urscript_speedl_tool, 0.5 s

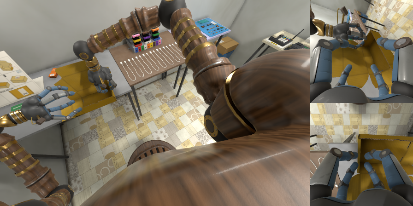R -327 581 446, -2 100 3, -97 -2 26, 33, tips 0 -27 176, 25 2 175, 1 25 175, -25 -3 174. L -467 493 300, 62 36 70, 55 44 -71, 116, tips 0 74 179, 63 0 179, 0 -62 179, -62 0 179. Base. Head -26 61. Camera 1496, 0 87 48, 100 0 0

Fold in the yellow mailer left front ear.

speedl(in_tool([0.086, 0.065, 0.015, 0.03, 0.04, 0.00]), a=5) # right
rq_move(192) # right
set_thumb([0.000, -0.005, 0.002]) # right
set_index([0.006, -0.001, 0.003]) # right
set_middle([0.000, 0.006, 0.003]) # right
set_ring([-0.007, 0.002, 0.004]) # right
speedl(in_tool([-0.054, 0.020, -0.077, -0.07, -0.41, 0.11]), a=5) # left
rq_move(159) # left
set_thumb([0.000, -0.038, 0.000]) # left
set_index([-0.037, 0.000, 0.000]) # left
set_middle([0.000, 0.037, 0.000]) # left
set_ring([0.035, 0.000, 0.000]) # left
set_base([0.000, 0.000, 0.000])
set_head([0.00, 0.00])
